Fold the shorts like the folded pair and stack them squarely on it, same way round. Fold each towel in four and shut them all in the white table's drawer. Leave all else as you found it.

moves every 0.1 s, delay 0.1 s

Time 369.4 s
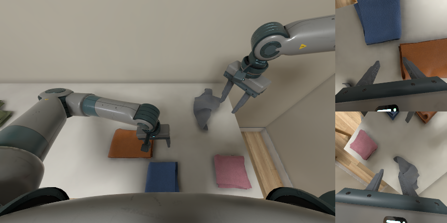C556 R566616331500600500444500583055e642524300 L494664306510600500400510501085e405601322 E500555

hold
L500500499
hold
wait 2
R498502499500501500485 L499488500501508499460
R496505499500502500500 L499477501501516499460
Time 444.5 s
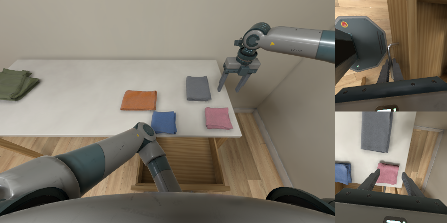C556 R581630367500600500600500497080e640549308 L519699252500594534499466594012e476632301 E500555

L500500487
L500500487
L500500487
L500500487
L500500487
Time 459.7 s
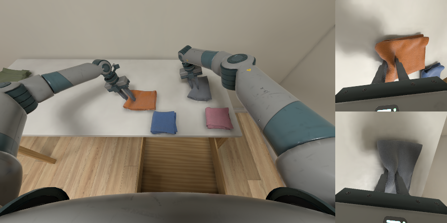C556 R552670410537593498593463495026e561578338 L447670382537593499593463498024e379587312 E500555

R503499497500500498490 L502499499500500499490
R503500497500500500490 L502500499500500500490
R502500498500500500490 L501500499500500500491
R502500498500500500491 L501500499500500500492
R501500498500500500491 L501500499500500500492
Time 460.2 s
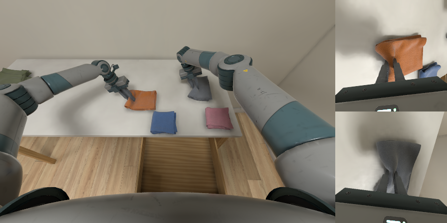C556 R553670410539592498592461495018e560579338 L447670382539592499592461498016e379587311 E500555

R501500498500500500492 L501500499500501501492
R501500498500500500492
R501500498500500500493
hold
hold
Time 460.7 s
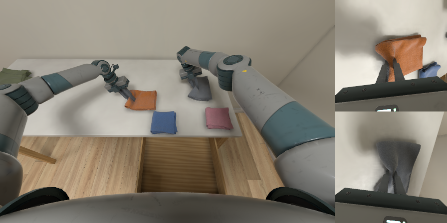C556 R553670410539592498592460495015e560579338 L448670382539592499592461498016e379587311 E500555

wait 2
R502493497500500501500 L502492499500500503500
R504487497500500503500 L505485499500500505500
R506481497501500504500 L508478499501500506500
R508479497501500505500 L510475498501500507500
R510478497501500504500 L512475497501500507500
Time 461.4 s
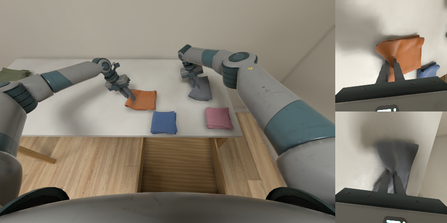C556 R554667409537593498593463495015e568574338 L449666382535594499594465498015e380584312 E500555

R511479497500500504500 L512475498500500507500
R512480497500500504500 L514477498500500507500
R512482497500500504500 L514478499500500506500
R510487497 L511484498500500505500
hold
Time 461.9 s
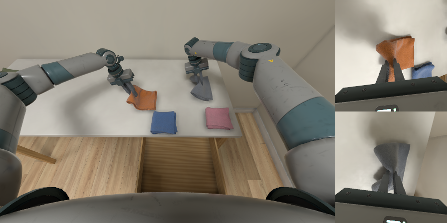C556 R558659409532595499595468495014e579568338 L454656381527596499596473498015e382578317 E500555

hold
hold
hold
hold
hold
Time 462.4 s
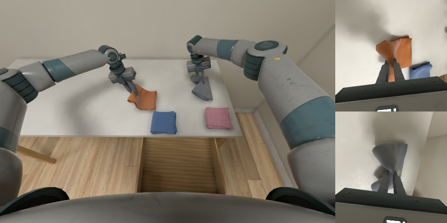C556 R559658409531595499595469495014e579568338 L455655381526597499597474498015e383578317 E500555

L500499499
hold
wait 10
R501495498e494499500 L500495499e503494503
R501488498e494493500 L500489499e503487503
R501480499e494484500 L500480499e503479503
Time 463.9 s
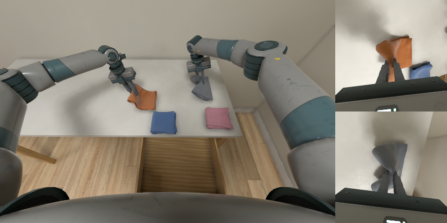C556 R559658408531595499595469495014e579567338 L455655381526597499597474498015e383577317 E500555

R501472498e495478501 L501472498e503475502
R500467498e495474501 L501467498e503472502
R500466498e495473501 L501466499e503471502
R501470498e494476501 L500470499e504473502
R501471498e494476500 L500471499e504473502
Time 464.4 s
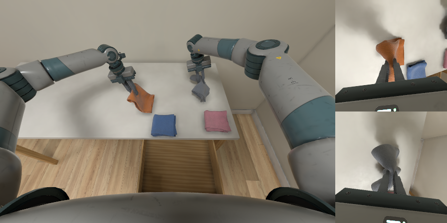C556 R559656409531595499595469495014e580566338 L455654381526597499597474498015e382575317 E500555

R501470499e494475500 L501470499e504472502
R501470499e494474501 L501470499e504472502
R501471498e494475501 L501471499e504473502
R501472498e494476501 L500472498e503474502
R500473498e494478500 L500474499e503476502
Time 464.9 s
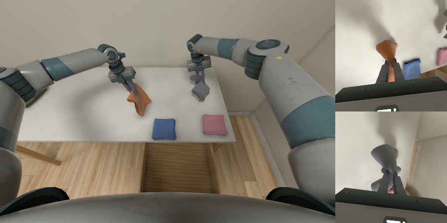C556 R559656408531595499595469495014e580566338 L455654381526597499597474498015e382575317 E500555

R501475498e494480500 L500475499e503477502
R501475498e494480500 L501475499e504477502
R501477498e493480500 L501476499e504476502
R501481498e491483500 L501481498e505479502
hold
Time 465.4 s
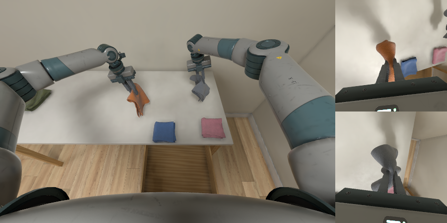C556 R559657408531595499595469495014e580566338 L455654381526597499597474498015e383576317 E500555

hold
hold
hold
hold
hold
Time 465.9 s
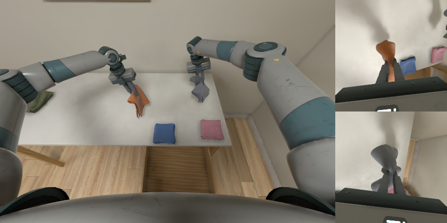C556 R559659408531595498595469495014e579568338 L455656381526597499597474498015e383578317 E500555

hold
hold
hold
hold
hold
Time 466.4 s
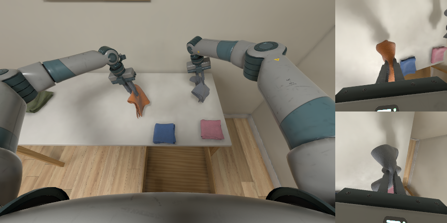C556 R559659408531595499595469495014e579568338 L455656381526597499597474498015e383578317 E500555

hold
hold
hold
hold
hold
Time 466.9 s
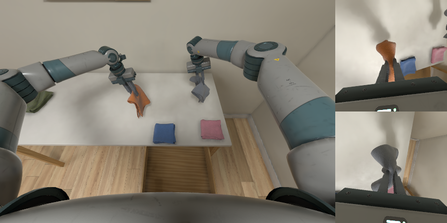C556 R559659408531595499595469495014e579568338 L455656381526597499597474498015e383578317 E500555

hold
hold
hold
hold
hold
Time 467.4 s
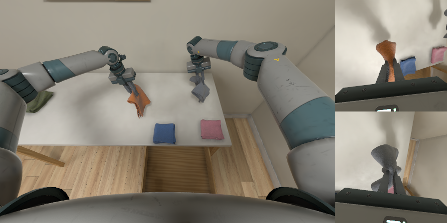C556 R559659408531595499595469495014e579568338 L455656381526597499597474498015e383578317 E500555

hold
hold
hold
hold
hold
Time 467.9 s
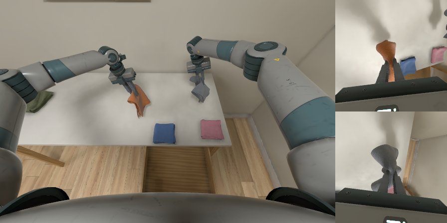C556 R559659408531595499595469495014e579568338 L455656381526597499597474498015e383578317 E500555

hold
hold
hold
hold
hold
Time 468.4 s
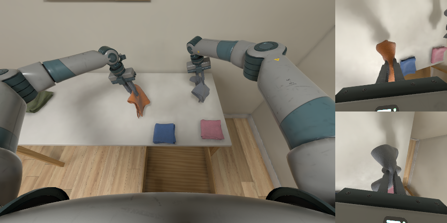C556 R559659408531595499595469495014e579568338 L455656381526597499597474498015e383578317 E500555

hold
R501497482 L499497495500495501500
R502496465 L497495490500491501500
R504496451 L495494486500487501500
R504496445499500501500 L495493483500485501500
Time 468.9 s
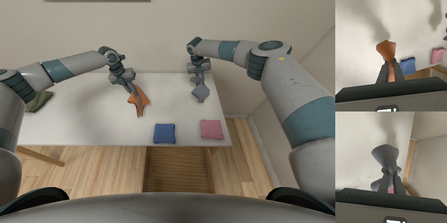C557 R559658402531595499595469495014e589565336 L454656379525597501597475504015e380577314 E500555

R504496445499500501500 L495493483500484501500
R503497446 L495494484499484501500
R502498446 L494495485499484501500
R502499446499500500500 L495495485499484501500
R501499446 L495494484499483500500
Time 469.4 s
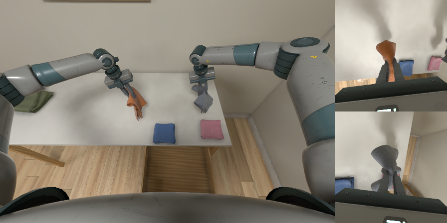C556 R560657381531595500595469495014e604562332 L452653374524597506594476524015e374576311 E500555

R501499446e521497491 L496494483499483500500
R500499446e518497492 L496494483499483500500
R499499445499499500500e516498493 L496495484500484501500e491496493
R498501445e514502493 L496496484500484501500
R496501445e512502494 L496496484500484501500
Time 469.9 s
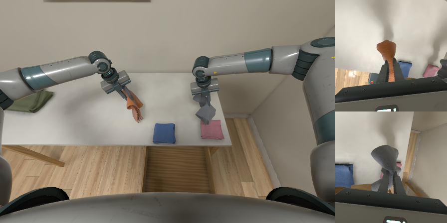C556 R560657360531595500595469496014e613561329 L450651368521597510586476545015e369575307 E500555

R496502445 L497496484499484500500
R495502445 L497496484499484500500
R495503445 L497497484499484500500
R495504446 L497497484499483500500
R497504447499499500500e503509498 L498497484499483500500
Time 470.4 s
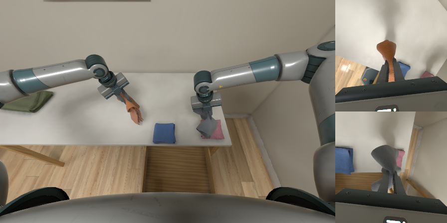C556 R558658338531595500595469497014e616563327 L448650362518597514574477563015e366574303 E500555

R497505448e501510499 L498498484500484501500
R498505449e499510500 L498498484500484501500
R499506450e498513500 L498499483500484501500
R501507450e499516499 L499499483499483500500
R503510450e499520498 L499499483499484500500
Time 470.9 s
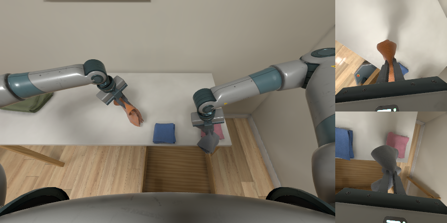C556 R557660317531595500595469498014e615568327 L447650355514597517559478578015e364575301 E500555

R504517448500499500500e496526498 L499499484499484500500
R505523447 L499499484500484501500
R505529449 L500498484500484501500
R505534454499499501500 L499499483499483501500
R504537463 L500499483499483500500
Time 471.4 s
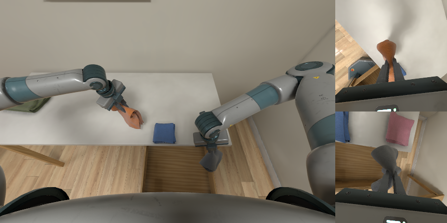C556 R559669297531595500595469498014e613582325 L447649349509598520540478589015e364576300 E500555

R504538474e497533489 L500499482499483500500
R504540484500499500500e497528491 L500499483500484501500
R504542491e498524491 L499499483500484501500
R503546495e499525489 L500499483499484501500
R504549497e499526488 L500499483499484500500
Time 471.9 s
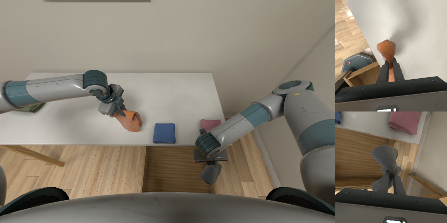C556 R560686288531595499595469499014e612595321 L446650343504598521520479596015e364578300 E500555

R504553498500499501500e499527487 L501499483499484500500
R505553498e498526487 L501500483500484500500
R503538499e498518491 L501499488
R502520499 L500499493500493500500
R501506499
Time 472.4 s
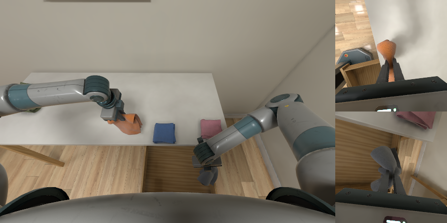C556 R562705288531595499595469500014e611604316 L446650337500598521501479598015e365580300 E500555

hold
R501499499500499500500
hold
hold
hold
